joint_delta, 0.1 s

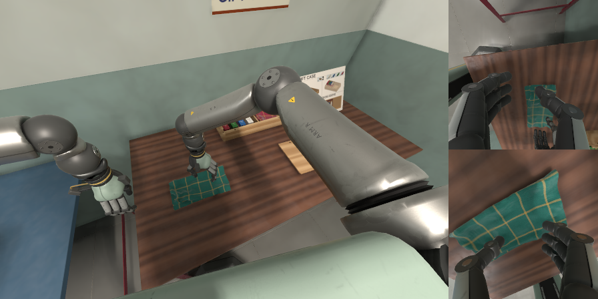R joints 96 -3 -128 75 -58 19 -85, 529 -6 887, -8 -6 -99, -27 -96 8, 64, tips 0 -42 145, 23 41 147, 0 40 147, -23 40 147. L joints 112 54 -120 128 -73 4 -19, 414 261 1004, -1 -1 -100, 100 0 -1, 39, tips 0 30 145, 23 -28 147, 0 -27 147, -23 -28 146. Torso joints 811. Base. Head -12 50. Camera 130 -13 1534, 63 -14 -77, -21 -98 0

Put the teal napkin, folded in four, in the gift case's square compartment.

R517505494560544461422501t500500500i500500500m500501500r500500500 L510514502517491500501501t500500500i500500500m500499500r500500500 B500500500
